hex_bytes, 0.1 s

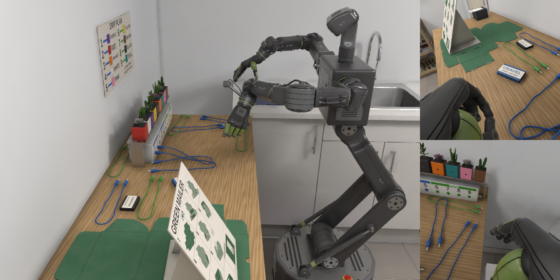R 183 566 1999, -14 91 -40, -94 0 33, 96, tips 15 -12 123, 21 106 124, 4 106 125, -13 107 122, -28 104 102. L 52 635 1437, -42 90 9, 19 -1 98, 0, tips 17 -40 106, 19 -52 107, 7 -44 68, -10 -41 61, -21 -40 55. Base. Camera 764, 0 41 91, 100 1 0

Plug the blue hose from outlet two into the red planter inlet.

8037F97FE80080080000080080080080080080080080080080080080080080080087D8908D08307FF799FFF8008268007FE7C380980080080080C7FB813800800800800800800
